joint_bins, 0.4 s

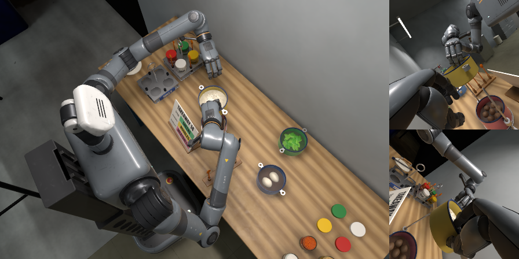R joints 12 25 -16 130 -132 69 148, 446 13 274, 43 20 -88, 31 88 35, 0, tips 17 37 123, 24 52 124, 6 52 123, -14 57 120. L joints 39 48 -16 82 117 -96 -69, 550 191 251, -12 -40 -91, 19 89 -42, 26, tips 17 -26 123, 25 -68 125, 6 -68 124, -15 -69 121. Torso joints 700. Camera 169 -434 1297, 16 38 -91, 84 -54 -8

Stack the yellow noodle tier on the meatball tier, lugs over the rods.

124 127 124 126 125 123 125 0 128 128 128 128 128 128 128 128 128 128 128 128 128 128 128 127 128 128 128 69 128 128 128 128 128 128 128 128 128 128 128 128 128
